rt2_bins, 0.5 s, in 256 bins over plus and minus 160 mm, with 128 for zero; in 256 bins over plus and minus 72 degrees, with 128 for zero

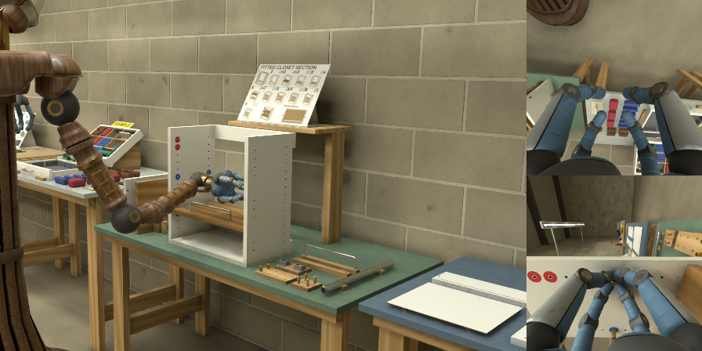R 611 -644 287, -13 -99 0, 70 -9 -71, 5, tips 0 -12 178, 12 -1 179, 0 12 178, -13 0 178. L 423 552 458, 20 -1 -98, -69 71 -14, 50, tips 0 35 179, 35 0 179, 0 -35 179, -35 0 179. Base. Camera -1189 -2012 726, 80 58 -16, 59 -81 2

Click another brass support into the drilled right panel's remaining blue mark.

0 129 133 128 128 128 128 255 128 128 128 126 130 126 127 126 127 131 129 126 128 127 128 128 128 128 189 128 128 128 128 128 128 128 128 128 128 128 128 128 128 128
